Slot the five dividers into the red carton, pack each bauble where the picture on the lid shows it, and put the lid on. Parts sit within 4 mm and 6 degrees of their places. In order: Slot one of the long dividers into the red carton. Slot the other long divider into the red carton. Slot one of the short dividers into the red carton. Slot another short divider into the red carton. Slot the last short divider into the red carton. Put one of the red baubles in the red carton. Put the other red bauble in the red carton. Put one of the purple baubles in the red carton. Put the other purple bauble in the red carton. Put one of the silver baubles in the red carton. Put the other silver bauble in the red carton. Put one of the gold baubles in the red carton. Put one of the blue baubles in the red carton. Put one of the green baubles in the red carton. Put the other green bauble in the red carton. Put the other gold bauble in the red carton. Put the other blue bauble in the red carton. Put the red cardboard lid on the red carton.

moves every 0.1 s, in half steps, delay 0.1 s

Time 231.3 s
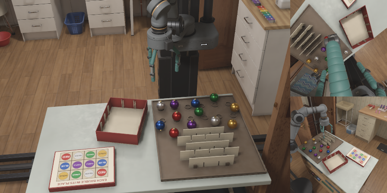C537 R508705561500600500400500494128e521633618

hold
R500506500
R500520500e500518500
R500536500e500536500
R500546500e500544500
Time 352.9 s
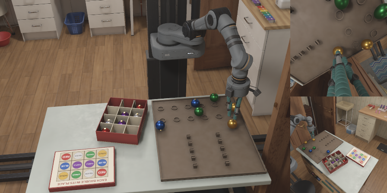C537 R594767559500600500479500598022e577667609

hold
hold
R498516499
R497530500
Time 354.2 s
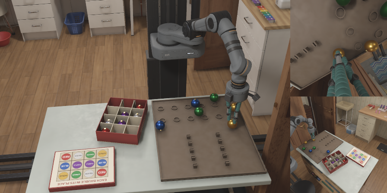C537 R594774558501600500479500598022e578670607

hold
hold
hold
R500496500
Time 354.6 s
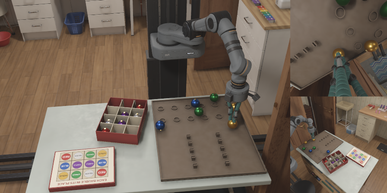C537 R594774558501600500479500598009e578670607

R500474500
R496446502
R478428506
R456426512
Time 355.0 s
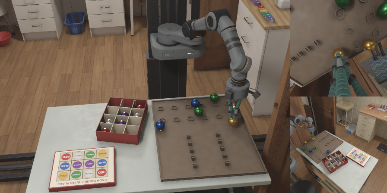C537 R593768558501600500479500598009e577667608

R425442519
R405464526
R395478528
R394484530
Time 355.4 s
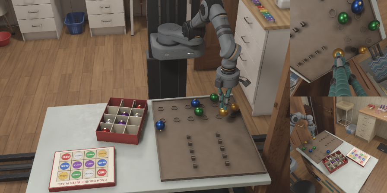C537 R579756562501600499479501598009e568656615

R391492530
R391498530
R393502529e452488516
R393502529
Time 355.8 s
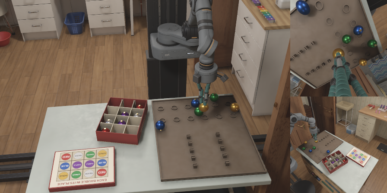C537 R556754569501600499479501598009e556649620

R396502531
R393502532
R390502529
R393502529
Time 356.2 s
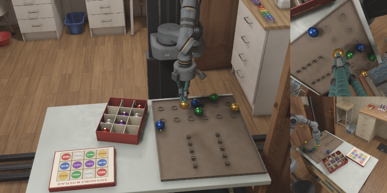C537 R533754576501600500479501598009e545647623

R393502529
R394502530
R393502529
R391502530
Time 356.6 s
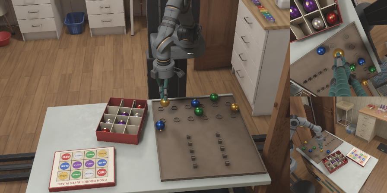C537 R510754582501600500479500598009e532646624

R393502529
R394502530
R394502530
R394502530
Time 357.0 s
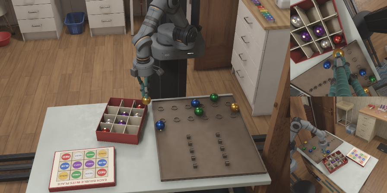C537 R487755589501600500479500598009e518646624

R394502530
R398502528
R408502525
R421502521
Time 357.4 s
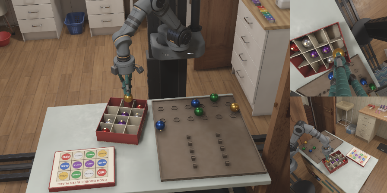C537 R465755595501600500479500598009e503649625

R437500517
R452500514
R472500507
hold
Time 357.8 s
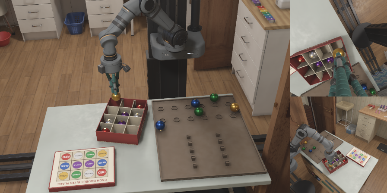C537 R449756600501600500479500598009e492651625

R500500500
hold
R500504500
R500522500
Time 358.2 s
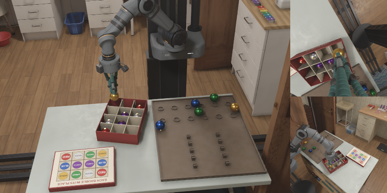C537 R449756600501600500479500598009e492651625

R500542503
R500556503
R500558500e488532489
R500552500
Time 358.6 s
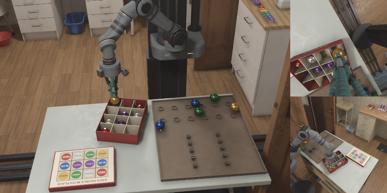C537 R449763600501600500479500598009e489654624

R500542500
R500532500
R500524500
hold
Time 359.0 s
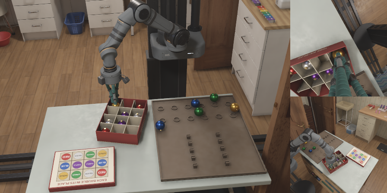C537 R449773600501600500479500598009e487660622

hold
R500500500
R500500500
R500500500500500500513
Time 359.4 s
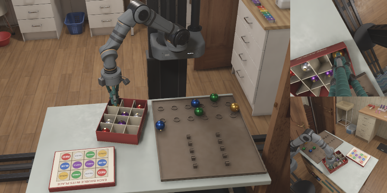C537 R449775600501600500479500598009e486661621

hold
hold
hold
hold
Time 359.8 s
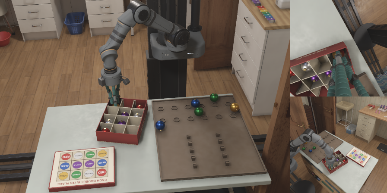C537 R449775600500600500479500598022e487661621

hold
R500496500
R500474500
R507452500
R539448502
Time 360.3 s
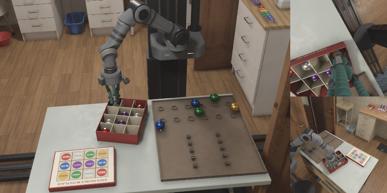C537 R449771600500600500479500598022e489658623

R573460500
R596476500501500498500
R607490501
R609496502501500496500
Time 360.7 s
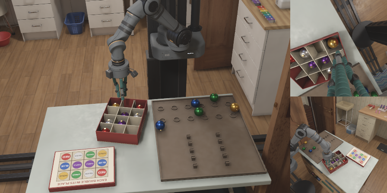C537 R465764600501600500479500598022e504650625

R609498502501500496500
R609500502501500496500
R609502502501500496500
R609502502
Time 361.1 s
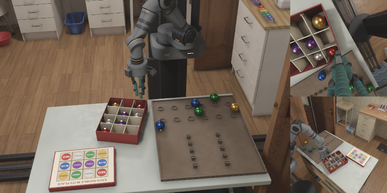C537 R486763600502600500479501598022e515647627

R609502502501500496500
R609502502
R609502502501500496500
R609504502
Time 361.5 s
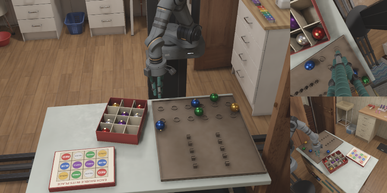C537 R509764601504600500479501598022e529644630

R609504502501500496500
R607506501
R603508500501500496500
R592510502
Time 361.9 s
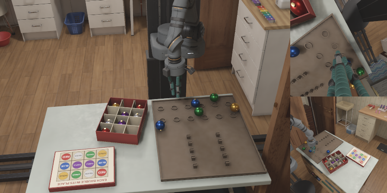C537 R532765601506600501479501598022e542643632

R579510502
R564510501500500497500
R550508500
R526504499
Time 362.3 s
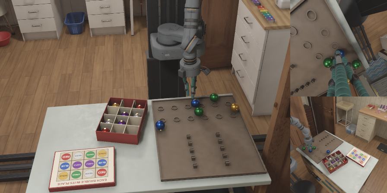C537 R550767602507600501479500598022e552644633

hold
R500500500
hold
R500502500
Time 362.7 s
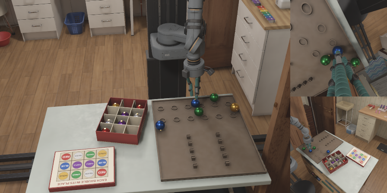C537 R553767601508600501479501598022e553645633

R500514500498500499500
R498528499
R500530500
R502524501
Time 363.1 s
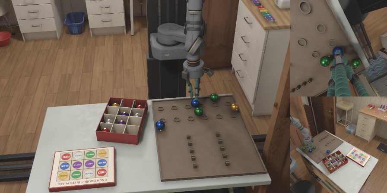C537 R553771601509600500479501598022e553647629

R502512501
hold
hold
R498500499500500500486
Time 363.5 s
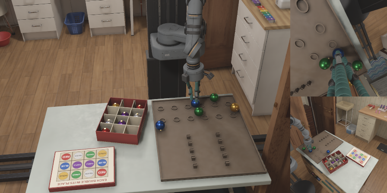C537 R554774601509600500479502598022e553648628

hold
R500500500
hold
hold
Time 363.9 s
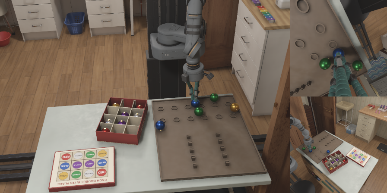C537 R553774601509600500479501598009e552648628

hold
R500486500500500500497
R500460500500500503500
R489438494499500504500
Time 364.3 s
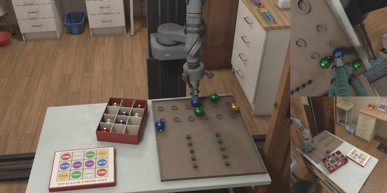C537 R554771601508600500479501598009e553647629

R472428484500500507500
R448436473
R424456457
R409472448502500501500
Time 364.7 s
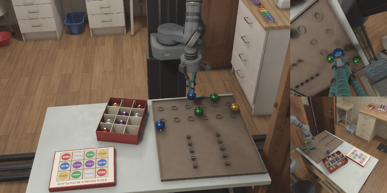C537 R546758597505600500479501598008e552641637

R404480447
R405488450
R405496450499500502500e448520456
R404502447
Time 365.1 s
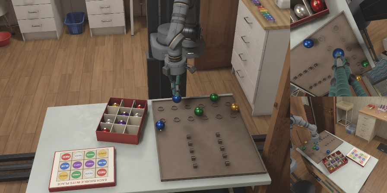C537 R526754586504600501479500598008e541643630

R406504449
R404504447
R404504447498500503500
R406502449
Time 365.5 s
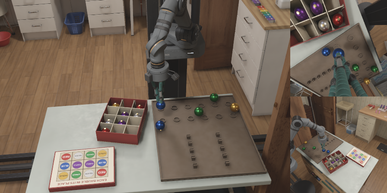C537 R505755575504600501479500598008e528648619

R406502449
R404502447499500502500
R404504447
R406504449
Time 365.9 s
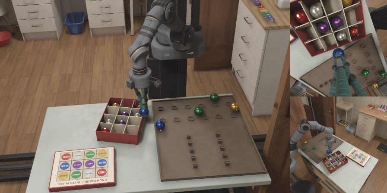C537 R484755564502600501479500598008e514655609

R409504451498500503500
R415502453
R426502459
R437502467
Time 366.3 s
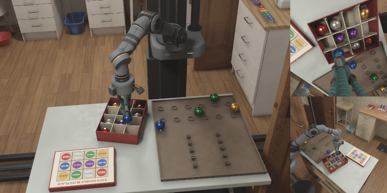C537 R465756554501600501479499598008e499664601

R451502472
R467500480
R484500491
R497500498
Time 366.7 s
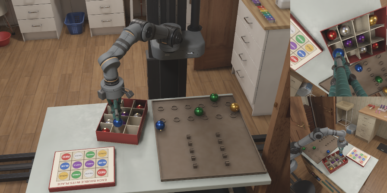C537 R456756549501600500479500598008e489672597

R501498498499500502500
hold
R500512500
R498532499499500502500
